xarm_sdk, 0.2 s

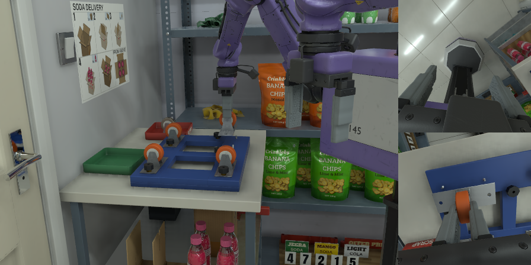R 137 -567 136, 0 0 -100, 64 77 0, 20. L 356 47 265, 0 0 -100, 0 -100 0, 94. Base. Camera 822 514 447, -45 -85 -28, -88 48 -3
right.set_servo_cartesian([136.8, -567.3, 135.9, 180.0, 0.3, 140.5])
right.set_gripper_position(184)
left.set_servo_cartesian([355.5, 46.7, 264.9, 179.9, 0.0, 0.1])
left.set_gripper_position(850)
base.move(0.0, 0.0, 0.0)

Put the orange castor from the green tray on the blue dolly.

right.set_servo_cartesian([125.9, -557.9, 125.4, 180.1, -0.2, 141.1])
right.set_gripper_position(0)
left.set_servo_cartesian([355.7, 46.5, 264.8, 179.9, 0.0, 0.1])
